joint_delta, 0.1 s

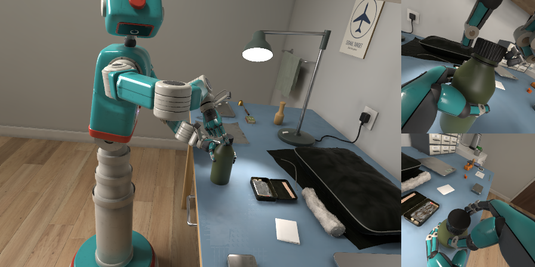R joints 106 54 -100 130 55 -115 171, 356 -208 146, 52 -1 -85, -2 -100 0, 48, tips 10 2 82, 16 59 83, 5 59 82, -6 27 39, -14 27 36. L joints 43 -8 -72 79 -34 -39 145, 366 -212 80, 25 -94 -24, -97 -24 -6, 51, tips 11 -1 82, 14 -61 83, 3 -61 83, -8 -62 80, -17 -62 71. Torso joints 261. Camera 202 -912 481, 11 90 -42, 99 -6 12

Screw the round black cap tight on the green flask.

R504518497514484523466501t500500500i500500500m500500500r500500503l500499502 L498500500496496502502485t501449479i499527498m501515498r500508500l500500500
